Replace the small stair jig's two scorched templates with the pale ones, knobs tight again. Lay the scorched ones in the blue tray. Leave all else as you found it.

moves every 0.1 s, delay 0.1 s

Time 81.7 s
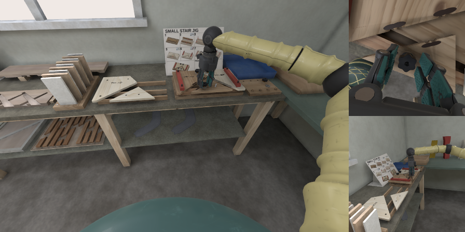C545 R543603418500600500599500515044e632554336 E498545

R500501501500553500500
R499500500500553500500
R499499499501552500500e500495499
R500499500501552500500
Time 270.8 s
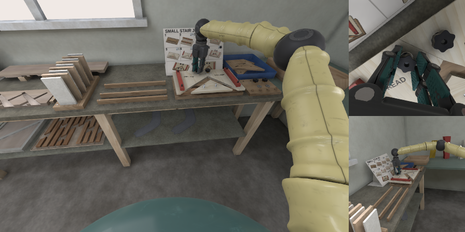C545 R539604460499600500565500424029e592538352 E498545

R499496500500551499500
R499496500501552499500
R499496500501552500500e492487498
R499496500501551500500
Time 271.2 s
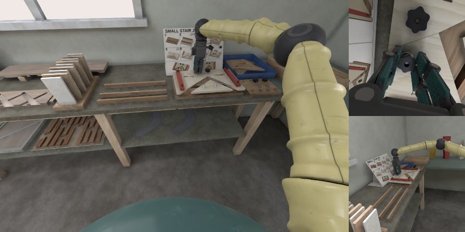C545 R539604460500600500493500400029e589534352 E498545

R499496501501542499515
R499496501501522500500
R499496501501507500500
hold
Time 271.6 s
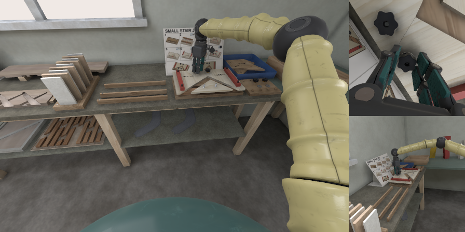C545 R539603461500600500440500420042e587531351 E498545

hold
hold
R500500499
hold
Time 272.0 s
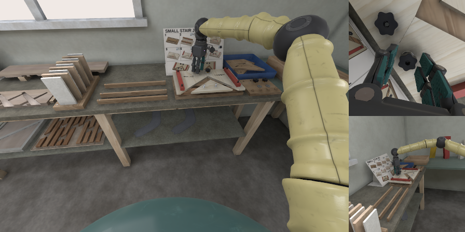C545 R539603461500600500439500421044e587530351 E498545

hold
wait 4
R500500499
hold
hold
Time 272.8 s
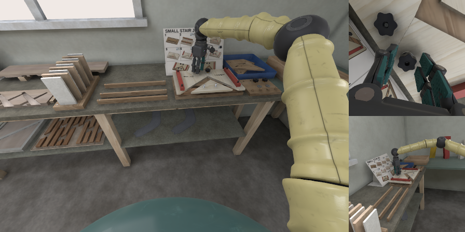C545 R539603460500600500439500421044e587530351 E498545

hold
R500500500499478500500
R500500500499457500500
R500500500500449500500
R500499500500448499500
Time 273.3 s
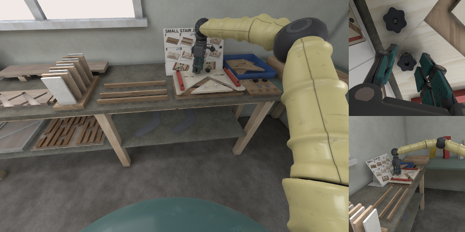C545 R539603461500600500466500406044e588532352 E498545

R499499500500448499500
R499500500500448500500
R500501500500449500500
R501500500500449500500
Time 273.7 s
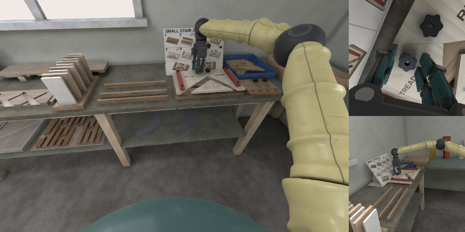C545 R539603461500600500543500410044e590536352 E498545

R499500499499448500500
R499500499499448499500
R500500500500448499500
R500499500500448500500
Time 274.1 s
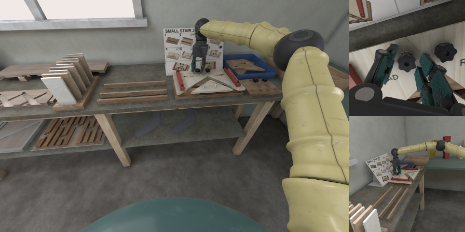C545 R539604460500600500594500466044e592539353 E498545

R500499500500448500500
R500500500500449500500
R499500500499449500500
R500500500499448499500
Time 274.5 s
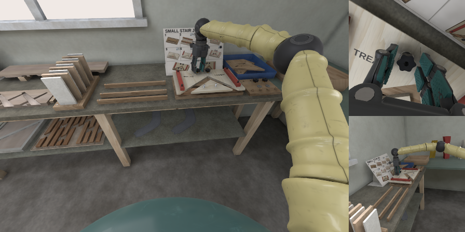C545 R539603461500600500591500542044e594542353 E498545

R499500499500448500500
R500500499500448500500
R500500500500448500500
R499500500499448499500
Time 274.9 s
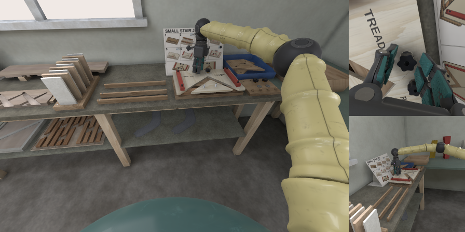C545 R539603460500600500535500594044e595545353 E498545

R499500500499449499500
R499499500500449500500
R500500500500448500500
R500500499499448500500
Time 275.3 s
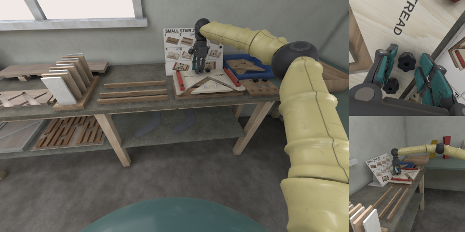C545 R539603461500600500459500591044e595547354 E498545

R499500499499448500500
R500500500500448500500
R500499500500449500475
R500499500500464499500
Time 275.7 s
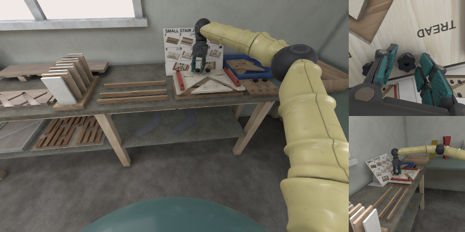C545 R539603461500600500406500535044e596549354 E498545

R500500500500485499500
R500500500500511500500
R500500500500536500500e497489498
R500500500500549500500
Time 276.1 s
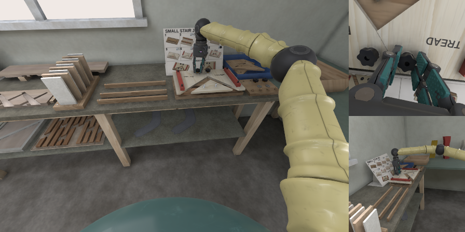C545 R539603461500600500401500511029e596550354 E498545

R500500500501552500500
R500499500501551500500e498490499
R500499500501551500500
R500499500501552500500
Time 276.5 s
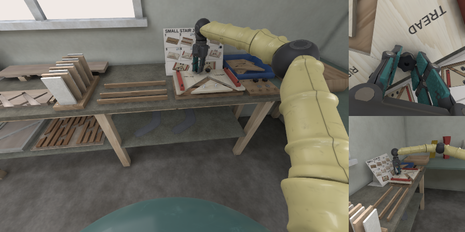C545 R539604461500600500435500576029e594545354 E498545

R500499500501552500500
R500499500501551500500
R500499500501551500500
R500499500501552500500
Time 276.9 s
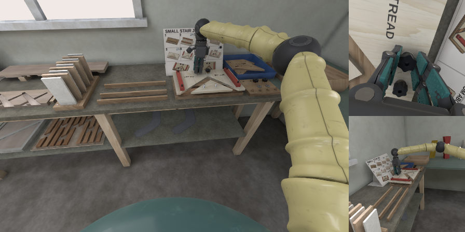C545 R539604461500600499507501600029e593543353 E498545

R500499500501552500500
R500499500501551499500
R500499500501551499500
R500499500501552499500
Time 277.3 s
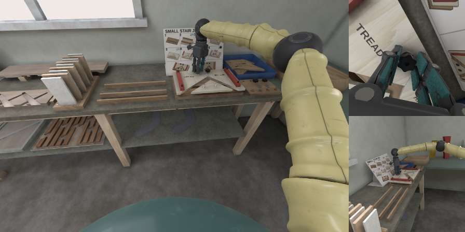C545 R539604460499600499575501566029e592540353 E498545

R500499500501552499500
R500499500501551499500
R500499500501551499500e494488498
R500499500501552499500
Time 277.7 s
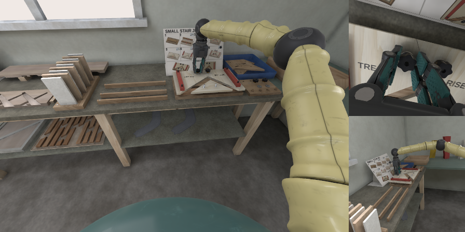C545 R539604460499600499600501495029e591537352 E498545

R500498500501552499500
R500498500501551499500
R500498500501552499500
R500498500501553499500
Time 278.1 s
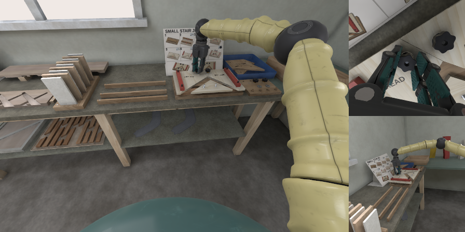C545 R539604460499600500568501426029e589533351 E498545

R500498500500554499500
R500498500500554499500
R500498500501554499500
R500498500501553499515
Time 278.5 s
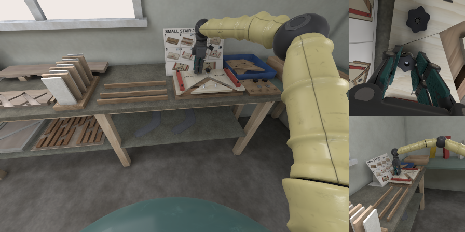C545 R539604460499600500493500400029e586529351 E498545

R500498500500538499514
R500498500500517499500e493494499
hold
hold
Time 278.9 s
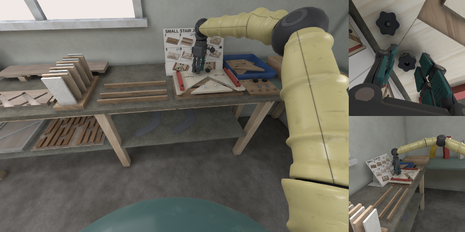C545 R539604461500600500442500418044e583526350 E498545

R499499500500500500500
hold
hold
hold
R500500500500478500500
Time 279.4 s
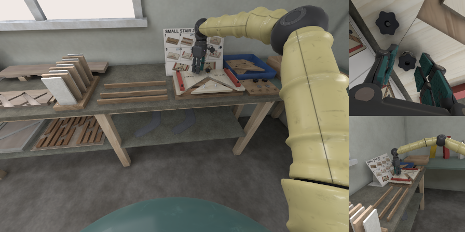C545 R539604461500600500442500419044e582526350 E498545

R500500500500456500500
R501501500500449500500
R500501499500448500500
R499500499500448500500
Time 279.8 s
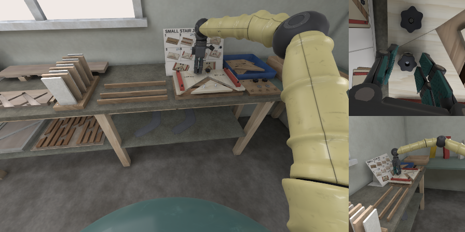C545 R539604461500600500499500400044e585528351 E498545

R500499500500448499500
R500500500499448499500
R499501500499448500500
R499500500500448500500
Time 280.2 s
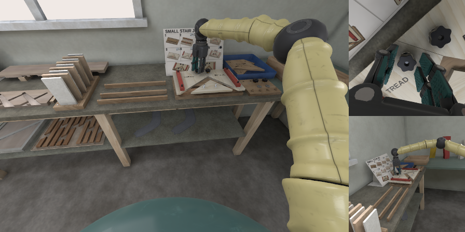C545 R539604461500600500570500429044e588532352 E498545

R500499499500448500500
R500500499500448500500
R500501500500448500500
R500500500499448499500
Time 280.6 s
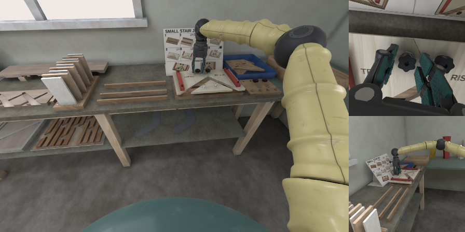C545 R539604460500600500600500499044e591536352 E498545

R499500500499448499500
R499500500500448500500
R500500500500448500500
R500499499500448500500
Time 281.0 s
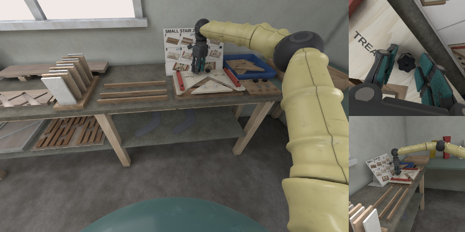C545 R539604461500600500571500570044e592540353 E498545

R499500500499448500500
R500500500499448500500
R500500500500448499500
R500500499500448500500
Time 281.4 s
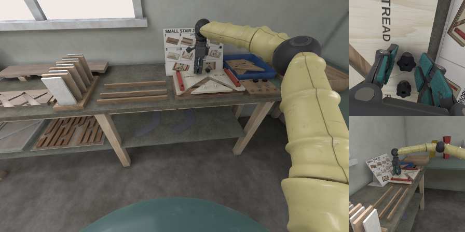C545 R539604461500600500500500600044e593543353 E498545

R500500499500448500500
R500500500500448500500
R499500500499448499500
R499499500499447499500
